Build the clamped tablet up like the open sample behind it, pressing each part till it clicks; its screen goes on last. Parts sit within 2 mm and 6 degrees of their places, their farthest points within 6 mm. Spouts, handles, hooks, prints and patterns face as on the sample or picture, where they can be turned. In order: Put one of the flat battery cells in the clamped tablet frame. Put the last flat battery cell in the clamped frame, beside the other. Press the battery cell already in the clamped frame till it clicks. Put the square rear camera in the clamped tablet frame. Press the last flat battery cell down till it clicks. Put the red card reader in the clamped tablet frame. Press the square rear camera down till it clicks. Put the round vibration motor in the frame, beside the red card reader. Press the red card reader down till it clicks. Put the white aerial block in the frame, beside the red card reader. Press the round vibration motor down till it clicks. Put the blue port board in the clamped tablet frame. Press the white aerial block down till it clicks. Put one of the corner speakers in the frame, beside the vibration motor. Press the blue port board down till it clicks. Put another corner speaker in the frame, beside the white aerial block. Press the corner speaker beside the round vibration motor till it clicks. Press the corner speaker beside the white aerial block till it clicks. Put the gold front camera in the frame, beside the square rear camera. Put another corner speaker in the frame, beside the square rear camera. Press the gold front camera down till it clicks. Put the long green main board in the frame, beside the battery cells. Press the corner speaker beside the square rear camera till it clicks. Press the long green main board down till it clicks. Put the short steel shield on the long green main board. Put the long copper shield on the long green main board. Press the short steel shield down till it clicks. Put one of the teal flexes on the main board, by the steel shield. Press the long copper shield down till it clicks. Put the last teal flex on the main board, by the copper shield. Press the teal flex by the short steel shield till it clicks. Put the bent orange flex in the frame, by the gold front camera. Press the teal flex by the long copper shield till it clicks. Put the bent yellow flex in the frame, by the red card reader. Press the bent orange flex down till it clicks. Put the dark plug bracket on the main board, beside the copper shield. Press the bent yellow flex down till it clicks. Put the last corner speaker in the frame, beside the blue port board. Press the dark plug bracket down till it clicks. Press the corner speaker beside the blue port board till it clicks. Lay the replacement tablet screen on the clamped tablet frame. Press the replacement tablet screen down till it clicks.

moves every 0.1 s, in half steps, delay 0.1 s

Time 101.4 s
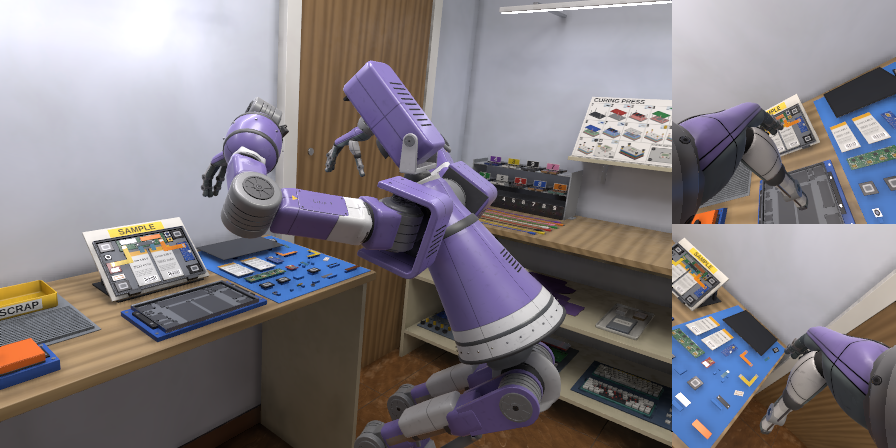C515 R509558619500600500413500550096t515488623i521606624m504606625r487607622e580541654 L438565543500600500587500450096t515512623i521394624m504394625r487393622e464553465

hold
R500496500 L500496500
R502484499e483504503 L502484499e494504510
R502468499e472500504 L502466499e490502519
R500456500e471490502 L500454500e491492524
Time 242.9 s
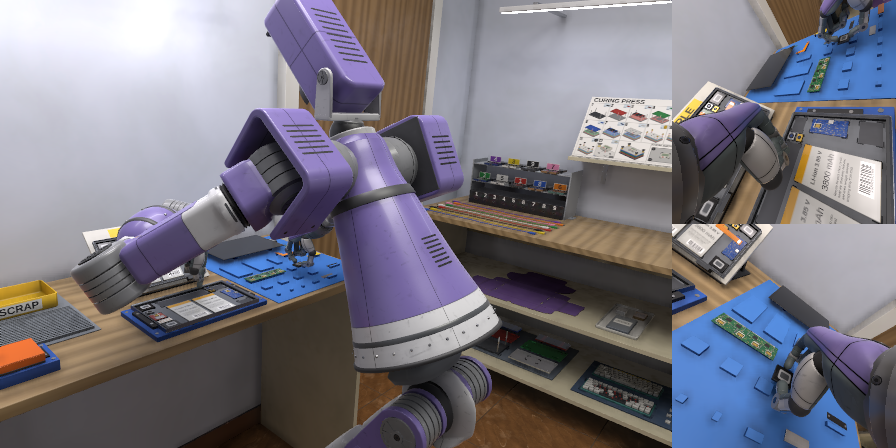C515 R477622579498600502426498567011t518528607i518565608m506543567r490541559e564554592 L419619528500600498505498400000t521456580i516444627m507457574r490460566e413577431

R407496435503500506500e382538501 L428488417
R410498436504500504500e386540489 L440490430i500503499
R407498433505500506500e383538481 L453492445
R409498434504500507500e387532473 L472496469i500501500
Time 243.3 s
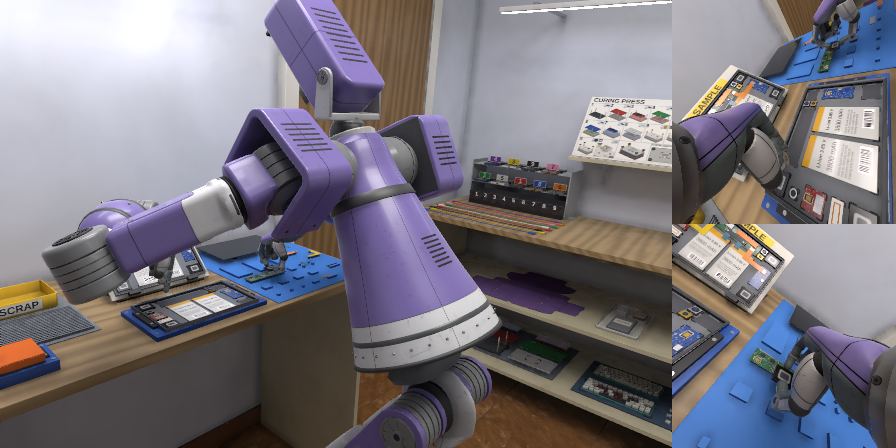C515 R458621566494600504426493567011t518528607i518565608m506543567r490541559e540562593 L405616512501600498505498400000t521456580i517451625m507457574r490460566e413565415

R410498436503500506500e391528466
R413500439503500506500e399524459
R420506443504500504500e410522454
R435514454504500504500e433520458
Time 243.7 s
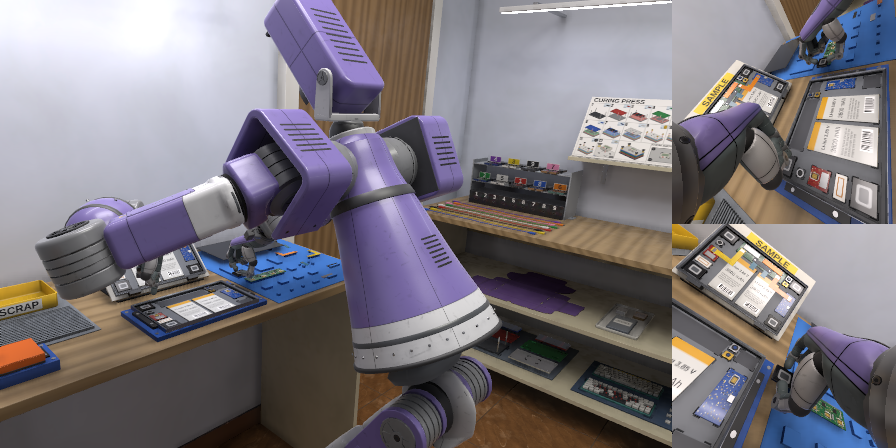C515 R440621553490599506427489567011t518528607i518565608m506543567r490541559e517568586 L401615508501600498505498400000t521456580i517452625m507457574r490460566e413563412

R455522468e458518468
R477522483
hold
hold
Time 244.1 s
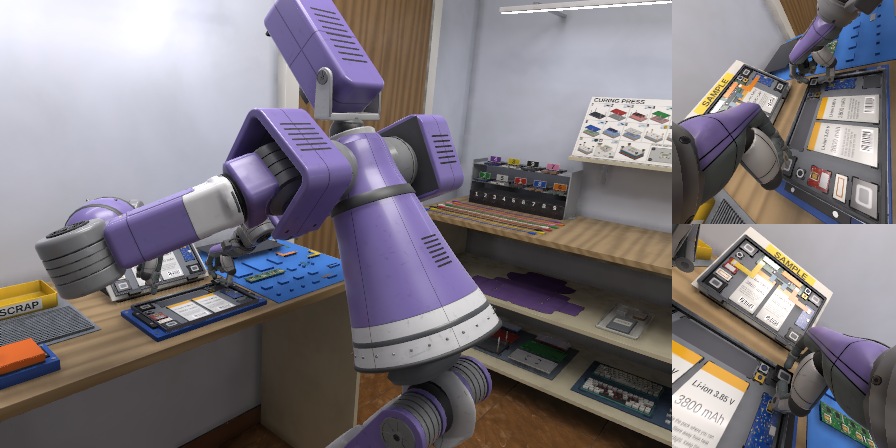C515 R429625546489599508427486567011t518528607i518565608m506543567r490541559e507572579 L401615508501600498505498400000t521456580i517452625m507457574r490460566e413563412

R501502501
hold
hold
R500500500
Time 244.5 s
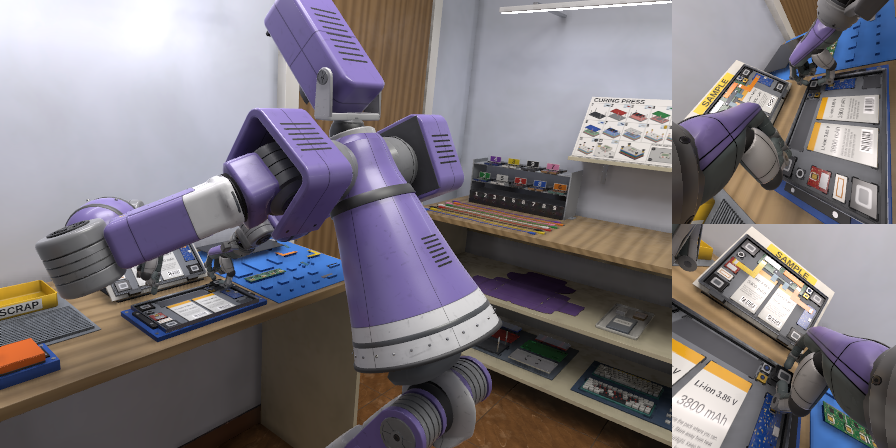C515 R429625546488599508427486567011t518528607i518565608m506543567r490541559e507572579 L401615508501600498505498400000t521456580i517452625m507457574r490460566e413563412

hold
hold
R501500499
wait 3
R499502501
R500506503
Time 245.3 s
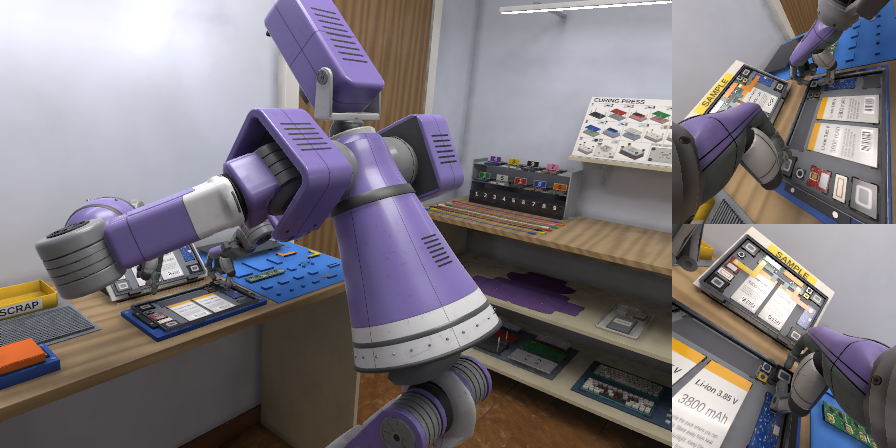C515 R429625546488599508427486567011t518528607i518565608m506543567r490541559e507572579 L401615508501600498505498400000t521456580i517452625m507457574r490460566e413563412

R500508500
R500508500t499501499m500501499
Rt500501500i500499500m500500499
Rt500499500i500501500m500499500
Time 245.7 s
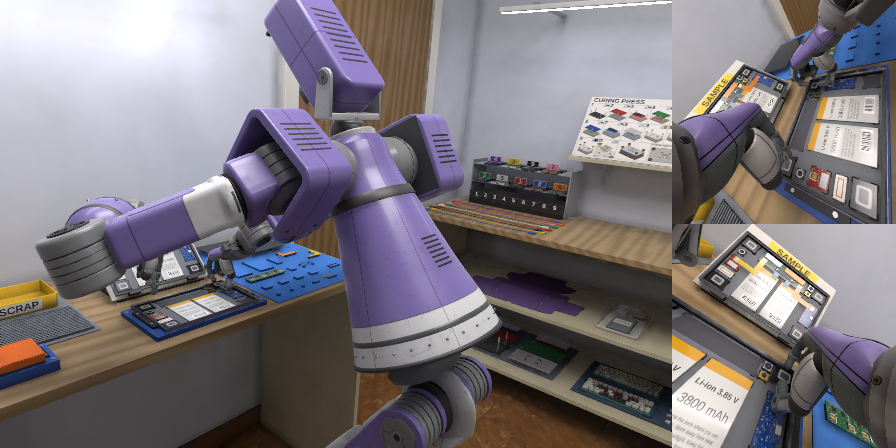C515 R429627546488599508427486567011t518528607i518565608m506544567r490541559e507573578 L401615508501600498505498400000t521456580i517452625m507457574r490460566e413563412

Rt500498500i500502500m500499501
Rt500497500i500503500
Ri500504500m500500503r500499502
Ri499503500m500500504r500499504
